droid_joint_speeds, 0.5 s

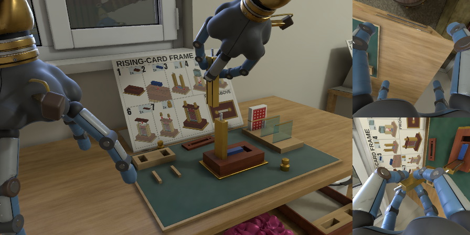R joints 83 77 -147 143 -12 -88 -22, 452 -396 1015, 66 -35 -67, -8 85 -52, 22, tips 0 -21 178, 21 -1 178, -1 20 178, -20 2 178. L joints 42 36 -96 109 40 -97 9, 500 -3 907, -2 -9 -100, -56 82 -7, 195, tips 0 110 179, 110 0 179, 0 -110 179, -110 0 179. Torso joints 523. Base. Camera 141 157 1127, 58 -74 -35, -80 -60 -5

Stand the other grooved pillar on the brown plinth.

[0.69, -0.25, -0.01, 0.03, -0.19, 0.30, -0.61, 0.97, 0.000, 0.000, 0.000, 0.000, 0.000, 0.000, 0.000, 0.000, 0.000, 0.000, 0.000, 0.000, 0.00, 0.00, 0.00, 0.00, 0.00, 0.00, 0.00, 0.00, 0.000, 0.000, 0.000, 0.000, 0.000, 0.000, 0.000, 0.000, 0.000, 0.000, 0.000, 0.000, 0.000, 0.000, 0.000, 0.000]
